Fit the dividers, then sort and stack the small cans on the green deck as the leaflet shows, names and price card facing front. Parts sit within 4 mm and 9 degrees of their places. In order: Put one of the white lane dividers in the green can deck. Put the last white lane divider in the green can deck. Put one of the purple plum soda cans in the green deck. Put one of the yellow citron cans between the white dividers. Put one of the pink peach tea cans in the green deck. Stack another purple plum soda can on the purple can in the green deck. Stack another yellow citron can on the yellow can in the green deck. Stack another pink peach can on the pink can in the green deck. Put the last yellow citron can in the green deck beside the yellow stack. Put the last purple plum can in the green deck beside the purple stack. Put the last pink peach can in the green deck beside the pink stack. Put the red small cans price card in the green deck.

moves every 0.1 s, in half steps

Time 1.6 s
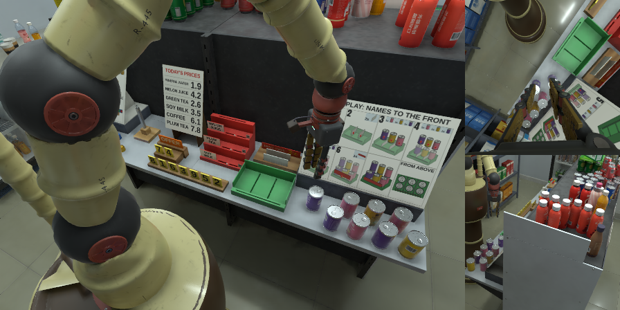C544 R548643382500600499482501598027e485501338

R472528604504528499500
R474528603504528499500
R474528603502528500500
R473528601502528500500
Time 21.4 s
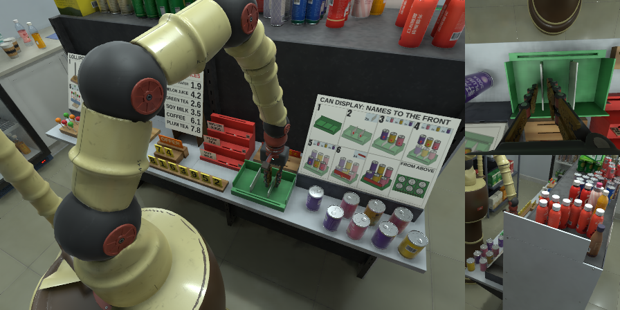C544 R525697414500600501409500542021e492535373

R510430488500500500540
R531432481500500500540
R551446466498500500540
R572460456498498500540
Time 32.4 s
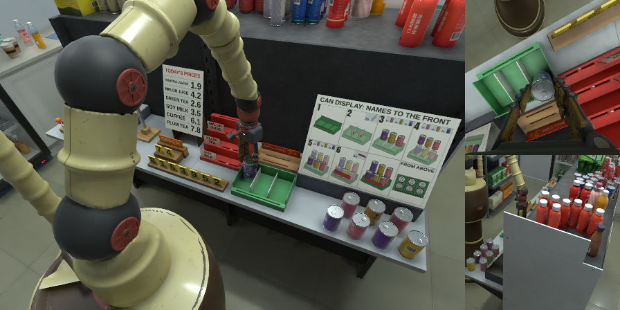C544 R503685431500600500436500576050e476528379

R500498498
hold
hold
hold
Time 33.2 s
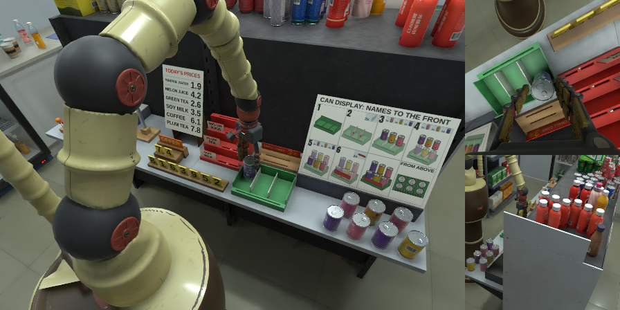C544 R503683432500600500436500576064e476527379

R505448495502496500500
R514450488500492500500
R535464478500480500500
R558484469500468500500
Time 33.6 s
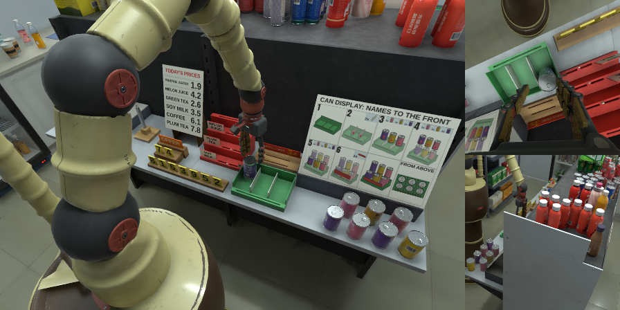C544 R506675430500600501430500572064e476521374

R580496455498458500500
R593498449498450500500
R599496444500446498500
R599496444500446498500
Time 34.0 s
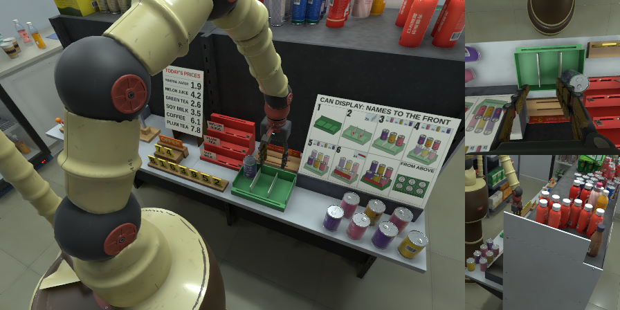C544 R527675419499600500408499539064e486522369

R597494444500446498500
R599496444500446498500
R599496444500444498500
R599496444500444498500
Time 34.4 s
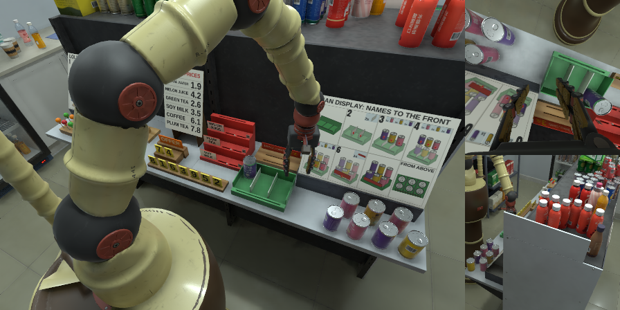C544 R548675408499600500400499501064e497525362

R601496446500446498500
R599498444500446498500
R599496444500446498500
R599496444500446498500
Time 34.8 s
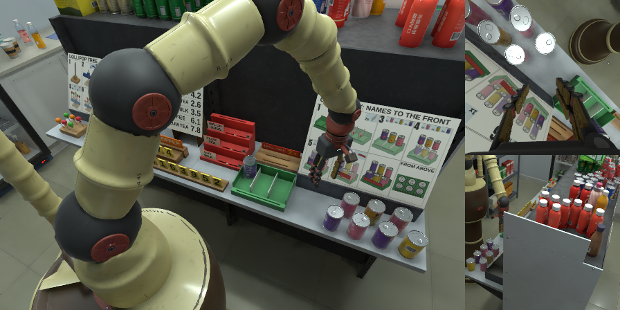C544 R569675397499600500407499462064e508529355

R599496444500444498500
R599496444500444498500
R597496446499446496500
R595496447500446498500
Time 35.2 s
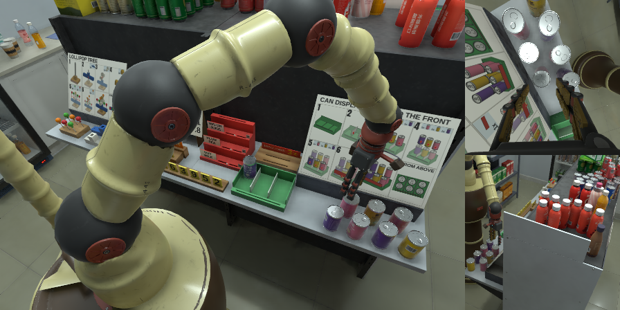C544 R590675385499600500429500429064e518535349

R589496450500448498500
R580498455500454498500
R560508466500466498500
R537516478500478498500
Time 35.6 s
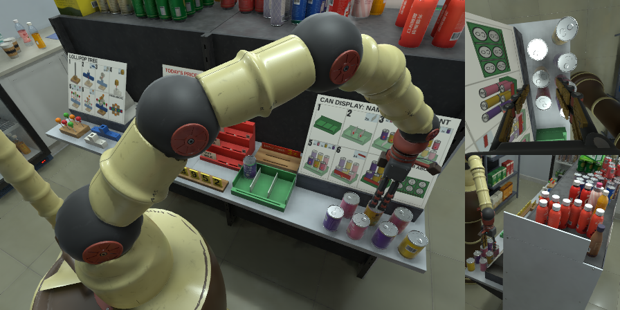C544 R604676378499600500452500412063e527543344

R517524489499490496500
R502524498499496496500
R496514503
R496504501
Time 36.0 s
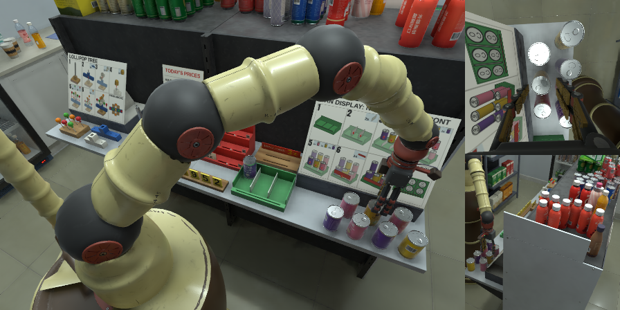C544 R607681376500600500456500410064e529547344

hold
hold
hold
R496496501
R494496503
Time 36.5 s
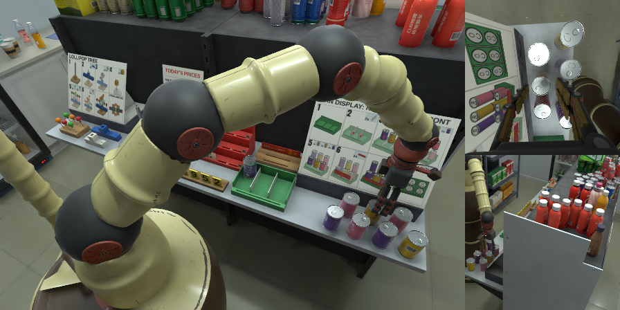C544 R607681376500600500456500410064e529547344

R492496503
hold
hold
hold
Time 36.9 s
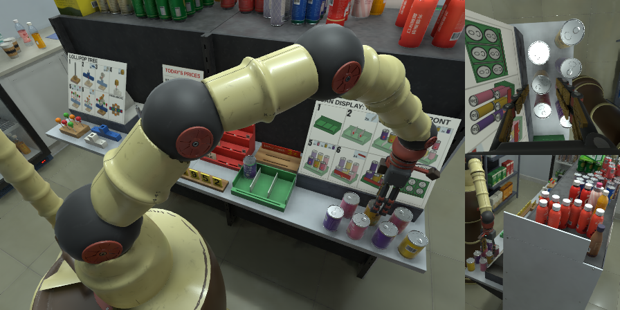C544 R606681377500600500456500410064e529547344

R496504503
R495516505
R495528505
R496532503
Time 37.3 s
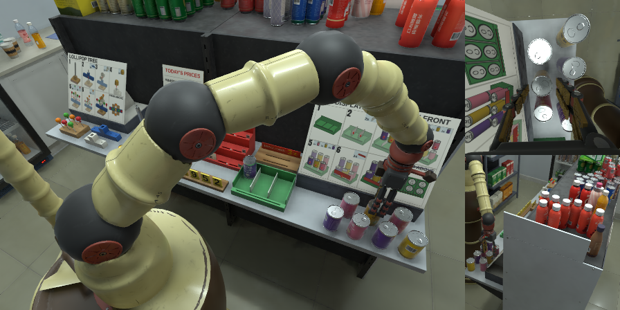C544 R606686377500600500456500410063e530549345

R496528501
R496518501502500500500
R496508501
hold
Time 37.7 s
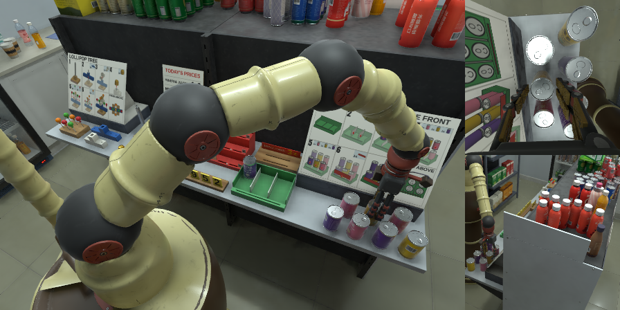C544 R606690378500600501456500410064e531553345

hold
R498494500500500500481
hold
hold
R496496499
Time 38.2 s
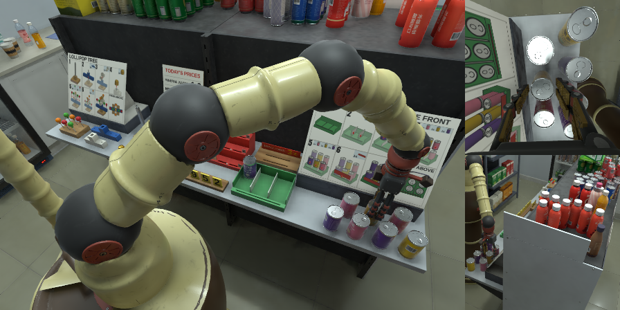C544 R606690378500600501456500410063e531553345

hold
hold
hold
hold
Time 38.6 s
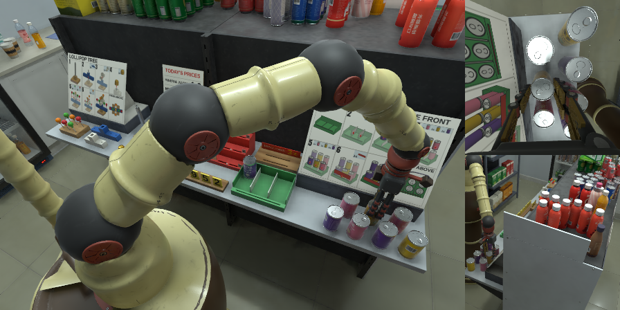C544 R606690378500600501456500410051e531553345

R496494499
R496480499
R498460500
R498430502
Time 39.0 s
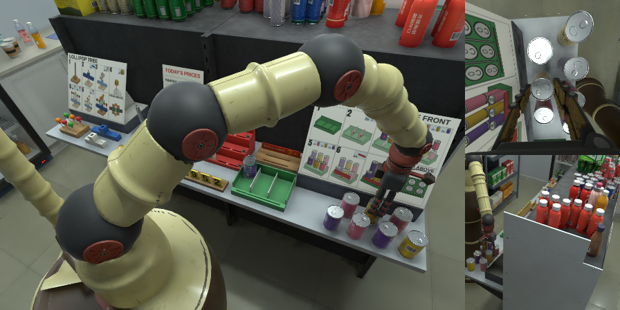C544 R606687378500600501456501410051e530550345

R492410501
R483396507500502500500
R468398515500506500500
R445416527498510500500
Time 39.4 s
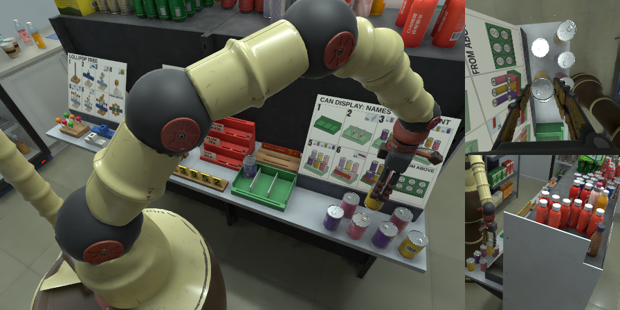C544 R602666380501600501454501411051e523537343

R427438536498514500500
R412464544500518502500
R405480549500518502500
R401492550500518502500
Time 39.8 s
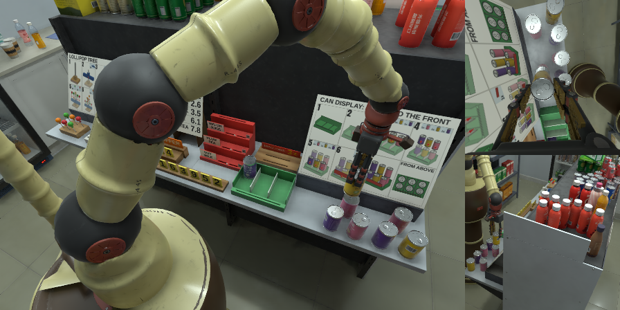C544 R586660388500600500444501417051e512526347

R401494550500520502500
R401496550500520502500
R401496550500520502500
R401496550500518502500
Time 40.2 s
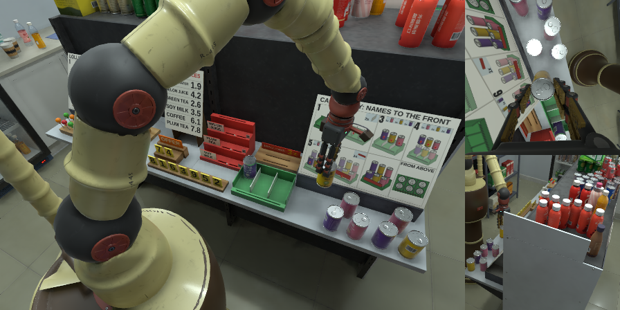C544 R564659400500600500432500427051e502520352

R403496550500518500500
R402496548500520500500
R402496548500520502500
R402496548502518502500
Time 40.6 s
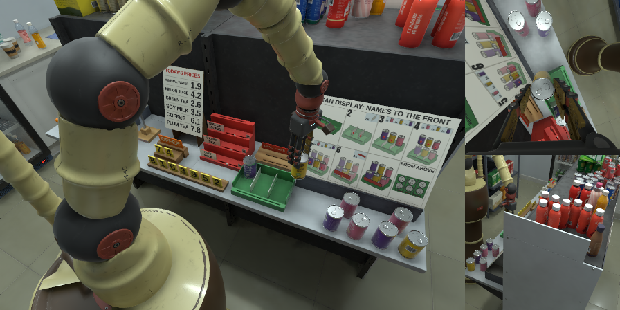C544 R546660409501600500423500436051e491516357

R404496547502518502500
R408506547500518502500
R414522544500518502500
R431542537500514502500
